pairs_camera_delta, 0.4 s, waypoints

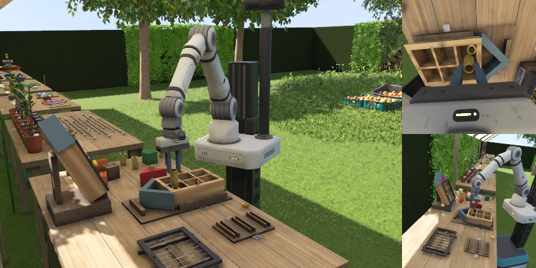R -98 125 1350, 3 97 26, -86 15 -49, 26. Base. Camera 594, -2 -97 -25

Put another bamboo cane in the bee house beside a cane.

position x=+0 y=+6 z=+1 grip=-26 | base forward=+0 left=+0 turn_left=+0.0
